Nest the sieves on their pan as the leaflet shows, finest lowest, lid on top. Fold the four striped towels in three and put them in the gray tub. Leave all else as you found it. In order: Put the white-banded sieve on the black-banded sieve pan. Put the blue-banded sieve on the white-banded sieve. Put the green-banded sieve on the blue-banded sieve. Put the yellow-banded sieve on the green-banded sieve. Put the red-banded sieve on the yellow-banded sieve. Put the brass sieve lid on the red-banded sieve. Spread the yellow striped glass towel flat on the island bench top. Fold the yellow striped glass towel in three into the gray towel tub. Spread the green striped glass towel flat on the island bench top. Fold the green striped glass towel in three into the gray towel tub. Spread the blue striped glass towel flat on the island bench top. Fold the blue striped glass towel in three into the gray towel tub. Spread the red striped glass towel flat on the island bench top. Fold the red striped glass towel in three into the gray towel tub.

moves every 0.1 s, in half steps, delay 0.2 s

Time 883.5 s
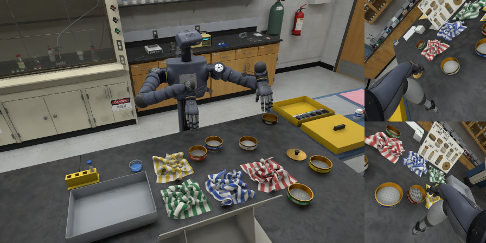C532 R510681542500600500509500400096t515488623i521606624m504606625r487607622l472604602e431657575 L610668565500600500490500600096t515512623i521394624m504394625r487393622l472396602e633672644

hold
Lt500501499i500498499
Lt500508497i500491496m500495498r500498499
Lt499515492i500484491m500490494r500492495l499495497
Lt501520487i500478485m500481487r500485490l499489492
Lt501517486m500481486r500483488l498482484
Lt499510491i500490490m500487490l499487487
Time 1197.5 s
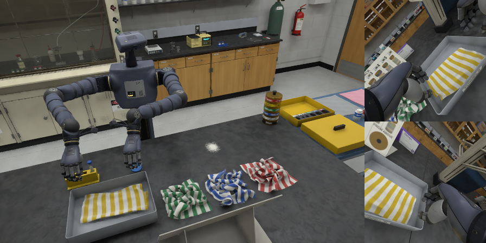C532 R379679440502599488518488402026t515526625i521568625m504567625r488568621l472570609e323625532 L433679456499599489503511599027t515474625i521432625m504432625r487433622l472430609e489642545

Lt500513499i500504500m500505500r500506499l500504500
Lt499510499i500504500m500505500r500506499l501504500
L500500502498500500500i500504500m500506499l502504500
Li500504500
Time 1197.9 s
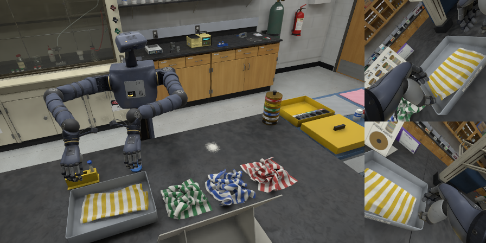C532 R379679440502599488518488402026t515526625i521568625m504567625r488568621l472570609e323625532 L433679456499599489503511599043t516495625i521437625m504437626r487438623l471436609e489642545

L500500500t500502500i499504500
Ll500501500
Li500501500
hold
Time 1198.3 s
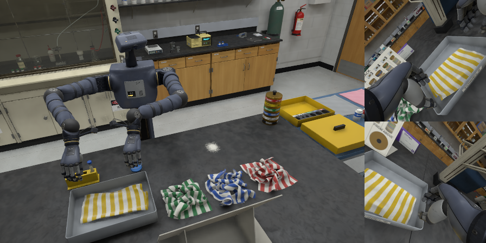C532 R379679440502599488518488402026t515526625i521568625m504567625r488568621l472570609e323625532 L433679456499599488503512599045t515502624i521442625m504443625r487442622l473440609e490642545

hold
Rt500485500i500496501m500496501r499496501l499494500
Rt501480501
Rt501480500i500496500m500496501r499496501l499494500
Rt500486499i500496500m500494499r500495500l501495500
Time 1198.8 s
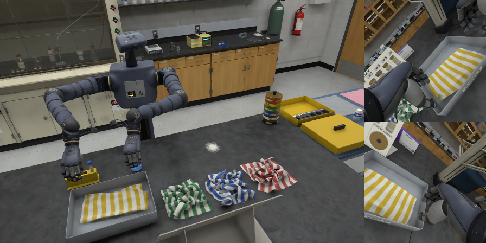C532 R379679440502599488518488402031t515519625i521566626m504565626r487566622l472567609e323625532 L432679456499599488503512599045t515503624i521443625m504443625r487442622l472441609e490642545

Rt499490499i500496500m500494499r501494499l501495500
Ri500496500m500495499r501495499
Rt500496500i500495500
Rt500498500i500496499
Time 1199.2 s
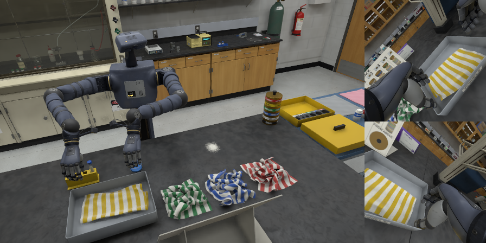C532 R379679440502599488518488402044t515501625i521561626m504559626r487559622l472560609e323625532 L432679456499599488503512599045t515503624i521443625m504443625r487442622l472441609e490642545

hold
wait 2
R504506496 L502506496
R507516488502498500500 L505516490502500500500
R514530479502496500500e529512484 L505530480
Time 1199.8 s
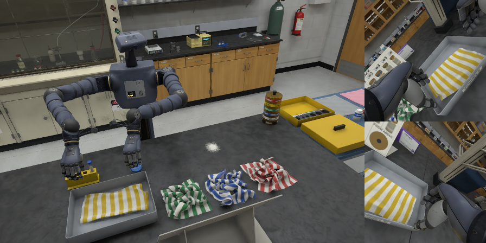C532 R379679440502599488518488402044t515498624i521556625m504557625r488558622l472559609e323625532 L432679456499599488503512599045t515503624i521443625m504443625r487442622l472441609e490642545

R518542471502494500500 L506542472502500498500
R518552471502494500500 L508550471
R516554473500496500500 L508554475502500500500
R511554483500496500500 L505556484
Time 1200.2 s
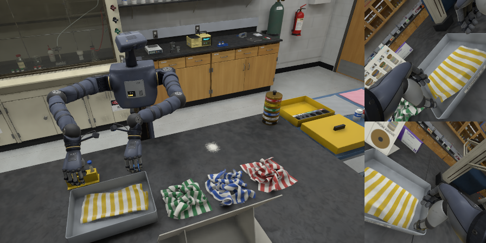C532 R381685436502599490521489403044t515498624i521556625m504557625r488558622l472559609e329628529 L434686452500599489503511599045t515503624i521443625m504443625r487442622l472441609e486645544

R507554492 L503554492
R502542498 L502540498
R500526500 L500526500
R500512500
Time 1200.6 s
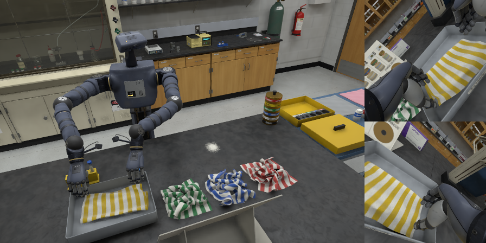C532 R384698431503600491524490403044t515498624i521556625m504557625r488558622l472559609e335636526 L435698448500600491503509600045t515503624i521443625m504443625r487442622l472441609e481651544

L500502502
hold
hold
hold
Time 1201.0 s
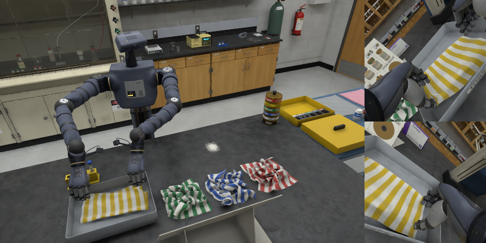C532 R384702431503600491524490403044t515498624i521556625m504557625r488558622l472559609e336638526 L435701448500600490503510599045t515503624i521443625m504443625r487442622l472441609e481653544

L500500500
R500498500
hold
R500498500
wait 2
R500504502 L500504500
R500510502 L500510500
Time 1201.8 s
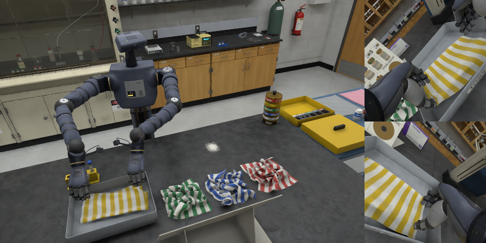C532 R384701431503600490524490403044t515498624i521556625m504557625r488558622l472559609e336638526 L435701448500600490503510599045t515503624i521443625m504443625r487442622l472441609e481653544

R498518502 L498518500
R498526500 L498526500
R498530500500500502500 L496530500
R498532502 L498530500
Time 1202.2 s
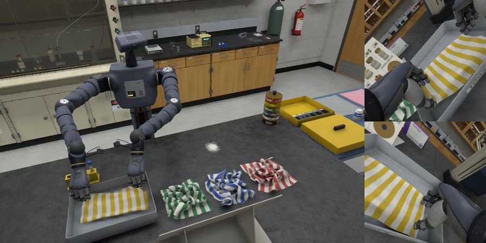C532 R384704431503600490524490403044t515498624i521556625m504557625r488558622l472559609e336639526 L435704448500600490503510599045t515503624i521443625m504443625r487442622l472441609e480654545

R498530502 L498530502
R498530502 L498530502e494508502
R498530504 L498530502
R498528502 L500526502
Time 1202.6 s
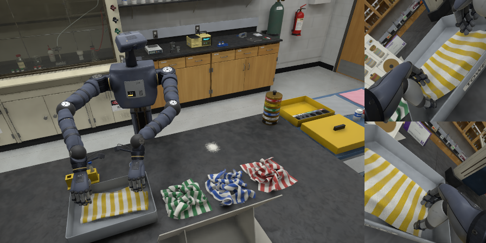C532 R383710431502600490524490403044t515498624i521556625m504557625r488558622l472559609e337642526 L434710448500600490503510599045t515503624i521443625m504443625r487442622l472441609e479657545

R500522502 L500520502
R502514502 L500512502
L500506502
hold
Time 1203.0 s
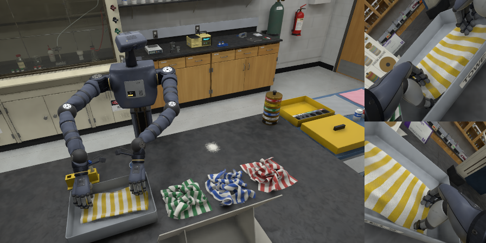C532 R383717432502600491524490403044t515498624i521556625m504557625r488558622l472559609e338646526 L434717448500600490503510599045t515503624i521443625m504443625r487442622l472441609e477659545

R500502500
Lt500501500
Lt500491501
Lt497480500
Lt493480500
Lt492486499
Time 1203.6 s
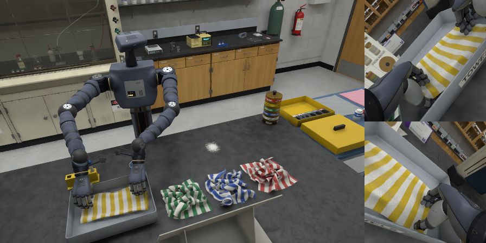C532 R383717432502600491524491403044t515498624i521556625m504557625r488558622l472559609e338646526 L434717449500600490503510599044t515502625i521443625m504443625r487442622l472441609e477660546

Lt496495499
Lt502499500
Lt504500500
Lt504500500
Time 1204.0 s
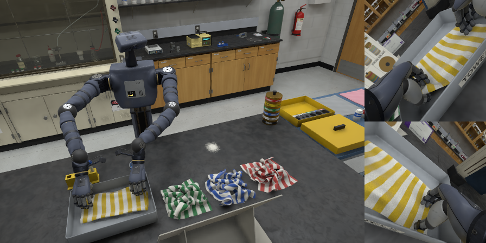C532 R383717432502600491524491403044t515498624i521556625m504557625r488558622l472559609e338646526 L434717449500600490503510599025t507482624i521443625m504443625r487442622l472441609e477660546

Lt502500500
hold
hold
Rt500518500
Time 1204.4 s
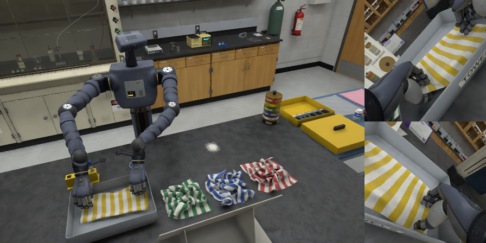C532 R383717432502600491524491403044t515498624i521556625m504557625r488558622l472559609e338646526 L434717449500600490503510599025t512482624i521443625m504443625r487442622l472441609e477660546

Rt498522501
Rt497520501
Rt498514500
Rt500513500
Rt502513500
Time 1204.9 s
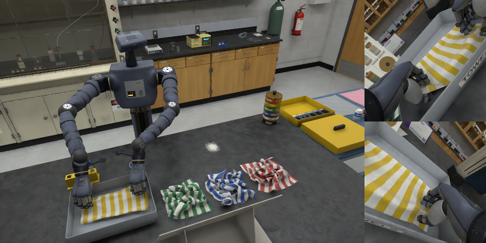C532 R383717432502600491524491403025t512517625i521556625m504557625r488558622l472559609e338646526 L434717449500600490503510599025t512482624i521443625m504443625r487442622l472441609e477660546

Rt502513499
Rt503513498
Rt503513498
hold
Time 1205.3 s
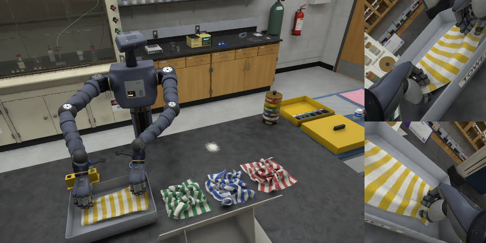C532 R383717432502600491524490403010t513532625i521556625m504557625r488558622l472559609e338646526 L434717449500600490503510599025t512482624i521443625m504443625r487442622l472441609e477660546

hold
hold
Rt500501500i500498500m500497500r500498500l500497500 Lt503492500i500503500m500502500r500503500l500503500
Rt499503501i500495500m500494500r500495500l500494500 Lt503489500i500505500m500505500r500506500l500505500
Li500505500l500505500
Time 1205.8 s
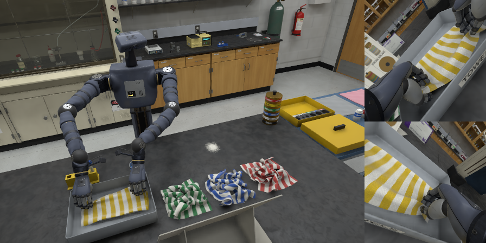C532 R383717432502600491524490403002t515540624i521557625m504557626r488558622l472559609e338646526 L434717449500600490503510599025t512483624i521443625m504443625r487442622l472441609e477660546

Rt500506500i500494500m500493500r500495500l501494500 Lt501492500i500506500m500505500r500506500l500505500
Rt500503499i500493499m500492499r500495500l501494500 Lt501493500i500506499m500505500r500506500l500505500
Ri500491498r500495500 Lt500494500m500505500l500505500
Rt501513496i499492497m501495497r500495500 Lt500493500m500505500
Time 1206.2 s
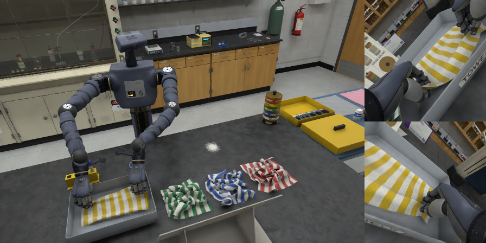C532 R383717432502600490524490403001t515539626i521555627m503554627r488553622l472553610e338646526 L434717449500600490503510599009t515472624i521448626m504448625r487448622l472446609e477660546

Rt502524493i498490496m501494496 Lt500493500
Rt503531489i498486494m501492495 Lt500492499
Li499504499m501503498
Lt501484495i499508497m501506497
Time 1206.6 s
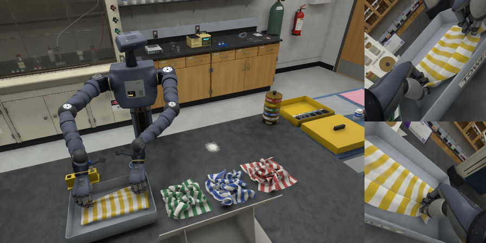C532 R383717432502600490524490403000t515538626i521554626m504552627r487548622l473549610e338646526 L434717449500600490503510599001t515467625i522451625m503451627r487453622l472451609e477659546

Rt502528489 Lt502477492i498512495m501508496
Lt502474490i498513494m501509495
hold
hold
hold
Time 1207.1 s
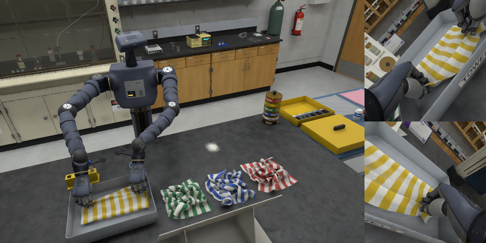C532 R383716432502600490524490403000t515539626i523554627m503552627r487548622l473548610e338646526 L434717449500600490503510599000t515465625i521452625m504451627r487453622l472451609e477659546

R500500498 L500496498
R500494496498502500500 L500490496498500500500
R502484494 L502478494
R503476492498502498500 L505468492498500502500i499514494
R505472490494504498500 L505464490494500502500
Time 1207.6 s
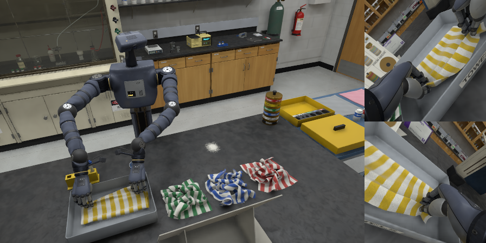C532 R383716432502599490523490403000t515539626i523554627m503552627r487548622l473548610e338645526 L434716448500599490503510599000t515465625i520451625m504451627r487453622l472451609e478659545

R505472488492502497500 L505466488492500499500
R505472486490500497500 L505466486490500499500
R505474482486500497500 L507466484486500501500
R505476482486500497500 L507466484486500501500
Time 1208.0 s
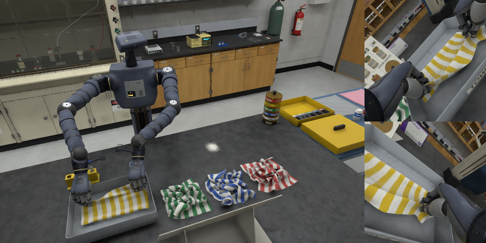C532 R384710429503599486521486403000t515539626i523554627m503552627r487547622l473548610e338643526 L435709446500599486503514599000t515465625i521452625m504451627r487453622l472451609e479656545

R505476484486500497500 L507468482486500501500
R507478482486502497500 L507472480484500501500
R507480480484500497500 L508474479484500501500
R508482477484500497500 L510476475484500501500e502490498
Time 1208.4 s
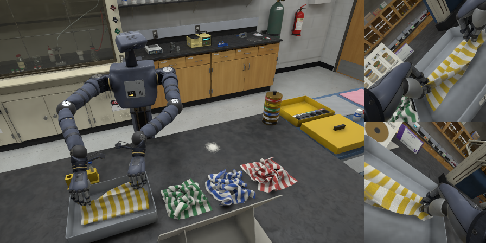C532 R385705425505597476521476405000t516539626i523554627m503552627r487547622l473548610e337642526 L436701442499597476503524597000t515465625i521451625m504451627r487453622l472451609e482655545

R508486477484500495500 L512478473482500501500
R510488477484500495500 L510480473482500501500
R508486475484500497500 L510482473482500501500
R508486473482500497500 L510484471480500501500
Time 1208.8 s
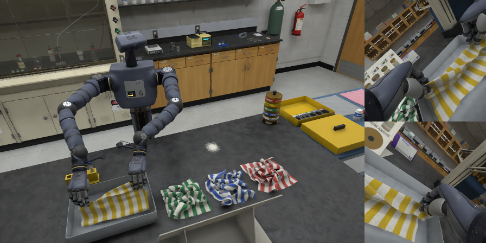C532 R387701420508593465520464409000t516539626i523554627m503552627r487547622l473548609e339643526 L438696436499593463503537593000t515465625i521451625m504451627r487453622l472451609e483653545

R510492471480500497500 L512490471478500500500
R512496469480500495500 L512494469478500500500
R510500471480500495500 L510500469480500501500
R507512482486500497500 L505514482486500501500
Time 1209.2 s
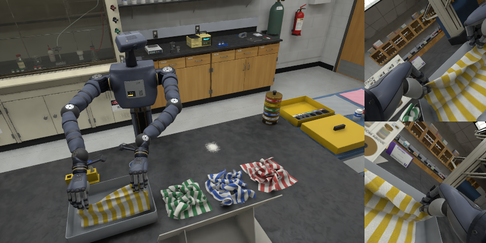C532 R389698413510588453519452414000t516539626i523554627m503552627r487547622l473548609e343647525 L441692429498587450503550587000t515465625i521451625m504450627r487453622l472451609e481655545

R500522494 L502526496496500500500
R498522506504502500500 L497528508504500498500
R495518518510502503500 L493526518512500499500
R492516523514500505500 L492524525516500499500
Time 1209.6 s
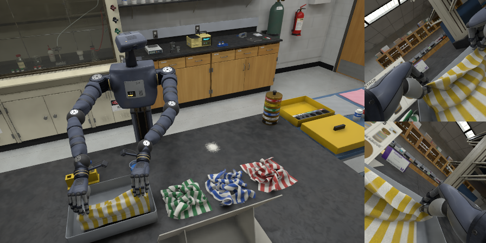C532 R391700409512583445518444419000t516539626i523554627m503552627r487547622l473548609e348655526 L442695424498582442503558582000t515465625i521451625m504450627r487453622l472451609e476658545

R490516525518500503500 L492522527516500499500
R492516525518500503500 L490524525518500499500
R490514525518500505500e488464499 L490524525520500499500
R490514523518500503500 L490520525518500499500
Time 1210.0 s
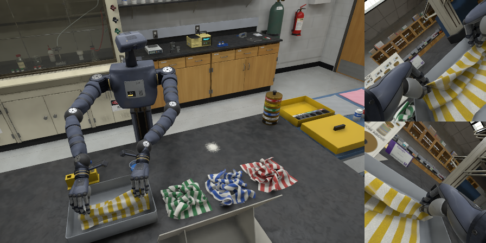C532 R389705414510588454518453414000t516539626i523554627m503552627r487547622l473548609e345651525 L441701429498587451503549587000t515465625i521451625m504450627r487453622l472451609e478659546

R492510521516500503500 L492518523518500499500e502490498
R497508516512500503500 L495516516514500501500
R499504510 L495508510508500501500
R500504506504500500500 L498506506
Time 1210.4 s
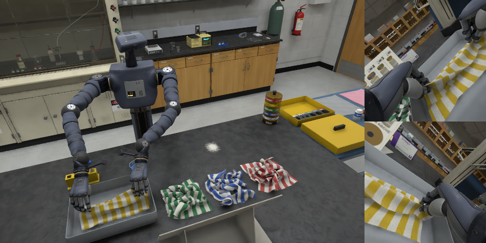C532 R387708418508593464519463409000t516539626i523554627m503552627r487547622l473548609e343645525 L439705435499592462503538592000t515465625i521451625m504451627r487453622l472451609e479658545

L500502502502500500500
hold
hold
hold
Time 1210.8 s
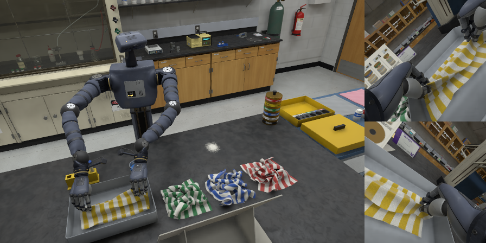C532 R387709421507595468520468407000t516539626i523554627m503552627r487547622l473548609e342645525 L438707437499595467503533594000t515465625i521451625m504451627r487453622l472451609e479658545

L500498500
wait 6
R500492498 L502492498
R500484496498498500500 L502484496498500500500
R503472492496498500500 L502470494496500500500
R503462490496500500500 L503458492496500500500
